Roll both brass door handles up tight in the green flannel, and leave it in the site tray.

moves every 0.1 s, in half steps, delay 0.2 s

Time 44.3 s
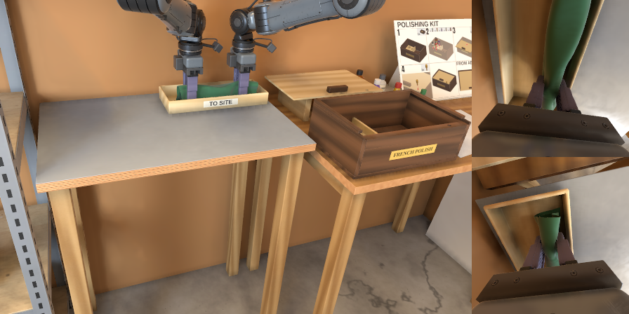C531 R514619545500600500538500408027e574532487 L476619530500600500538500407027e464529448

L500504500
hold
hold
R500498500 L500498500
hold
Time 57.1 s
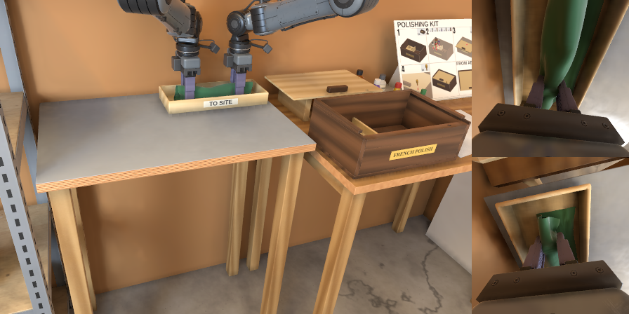C531 R511620553500600500538500407028e573533497 L473620537500600500538500407027e462530455

R496506508 L498504508
hold
hold
R500498500500500502500
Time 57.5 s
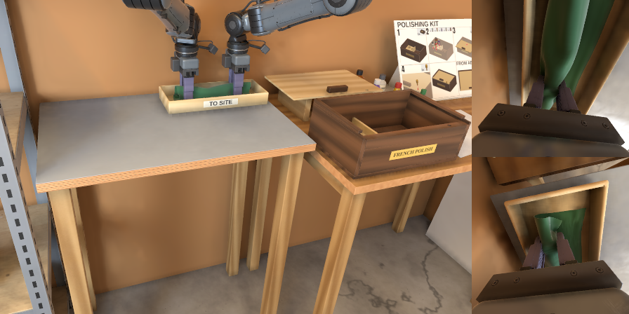C531 R510621556501600500538500407028e571533499 L472622540500600500538500407027e463529458

R500498500
hold
hold
R500500500500500500510 L500500500500500500510
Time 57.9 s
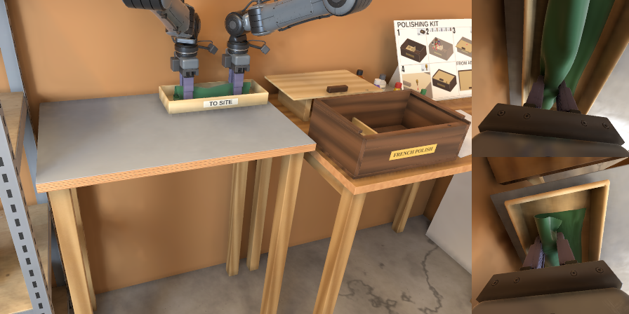C531 R510621556500600500538500408028e571533499 L472622540500600500538500407027e463529458

R500500500500500500508 L500500500500500500509
hold
hold
hold
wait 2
